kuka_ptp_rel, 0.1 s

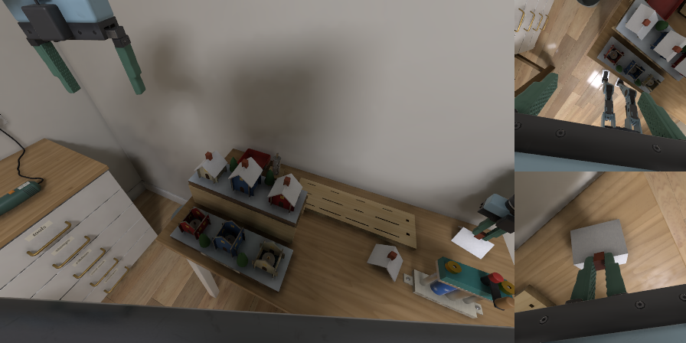R joints 99 66 -119 55 -71 61 -149, 445 -642 856, 0 0 -100, -71 -70 0, 14. L joints -17 145 41 88 135 -87 31, 471 287 1261, 0 0 -100, 0 -100 0, 110. Torso joints 490. Base. Camera 130 4 1414, 69 3 -72, 5 -100 0

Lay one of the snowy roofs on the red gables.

R: PTP_REL {A1 1.71, A2 0.86, A3 -0.11, A4 1.98, A5 -1.33, A6 0.96, A7 1.43}
R: GRIP(8.9)
L: PTP_REL {A1 0.05, A2 -0.07, A3 -0.02, A4 0.07, A5 -0.02, A6 0.00, A7 0.00}
